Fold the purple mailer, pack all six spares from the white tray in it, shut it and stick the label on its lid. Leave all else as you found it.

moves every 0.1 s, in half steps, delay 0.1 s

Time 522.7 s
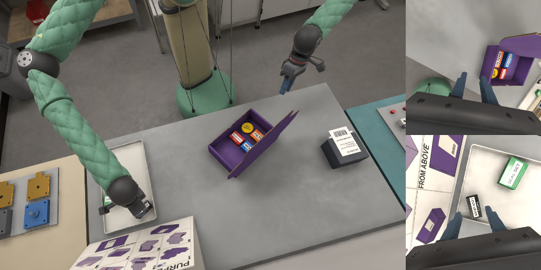C565 R421724274487598488432500573053e354638380 L569705385482592465430463439031e656639503

R501542504
R501556504
R501552504498498501500
R501548504
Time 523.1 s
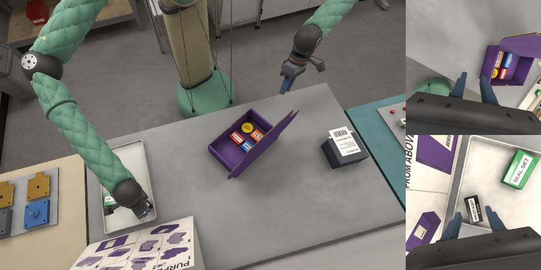C565 R421733274487598488432500573053e356640380 L569705385482592465430463439031e656639503

R500534503499500498460
R500518503499500498460
R501504504500500500460
R501496504500500500460
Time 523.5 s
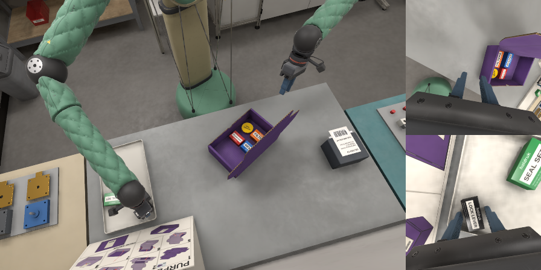C565 R421740274488598488431500573039e358644380 L569705385482592465430463439031e656639503

R501494502500500500466
hold
hold
hold
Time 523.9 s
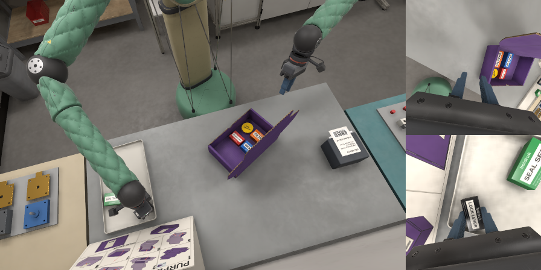C565 R421740274487598488431500573034e358644380 L569705385482592465430463439031e656639503

R500492503
R501468504
R507442508500498500500
R532428522500484500500
R564430540500470500500
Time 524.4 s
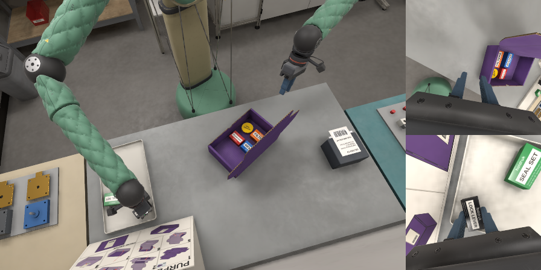C565 R422735275488598488431500572034e356642380 L569705385482592465430463439031e656639503

R593446555500458500500e515492487
R608462563500450500500
R612472565500448500500
R613474566500448500500
